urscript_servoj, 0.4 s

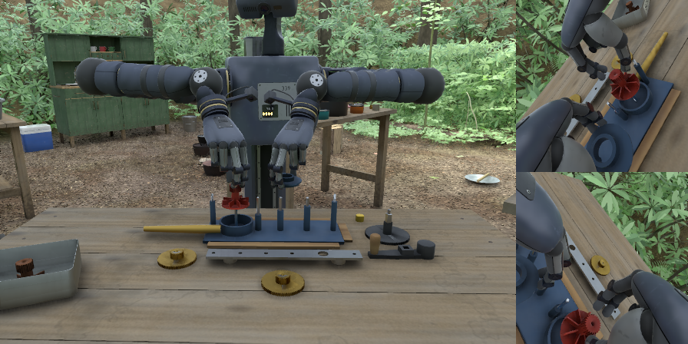R joints 103 58 -101 120 65 -62 55, 527 -188 124, 3 1 -100, 97 26 4, 31, tips 15 24 124, 23 69 126, 6 69 125, -10 40 65, -21 39 58. L joints 92 20 -89 108 -117 67 -126, 488 -66 108, -1 0 -100, -77 64 0, 68, tips 15 -5 125, 24 -88 126, 6 -88 126, -10 -43 56, -22 -42 51. Torso joints 587. Base. Camera 1305 -274 360, -95 17 -27, 18 98 -1
servoj([1.8062, 1.0116, -1.7578, 2.0989, 1.1410, -1.0762, 0.9645]) # right
rq_move(174) # right
set_thumb([0.015, 0.024, 0.124]) # right
set_index([0.023, 0.069, 0.126]) # right
set_middle([0.006, 0.069, 0.125]) # right
set_ring([-0.010, 0.040, 0.065]) # right
set_little([-0.021, 0.039, 0.058]) # right
servoj([1.6003, 0.3554, -1.5520, 1.8873, -2.0386, 1.1748, -2.1978]) # left
rq_move(75) # left
set_thumb([0.015, -0.005, 0.125]) # left
set_index([0.024, -0.088, 0.126]) # left
set_middle([0.006, -0.088, 0.126]) # left
set_ring([-0.010, -0.043, 0.056]) # left
set_little([-0.022, -0.042, 0.051]) # left
set_torso([0.587])
set_base([0.000, 0.000, 0.0000])

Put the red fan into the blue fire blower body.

servoj([1.8213, 0.9927, -1.7500, 2.0745, 1.1990, -1.1034, 0.9377]) # right
rq_move(173) # right
set_thumb([0.015, 0.023, 0.124]) # right
set_index([0.023, 0.070, 0.126]) # right
set_middle([0.006, 0.070, 0.125]) # right
set_little([-0.021, 0.039, 0.059]) # right
servoj([1.6011, 0.3551, -1.5514, 1.8881, -2.0382, 1.1758, -2.1970]) # left
rq_move(114) # left
set_thumb([0.015, -0.015, 0.125]) # left
set_index([0.023, -0.083, 0.126]) # left
set_middle([0.006, -0.085, 0.125]) # left
set_ring([-0.010, -0.044, 0.055]) # left
set_base([0.000, 0.000, -0.0002])
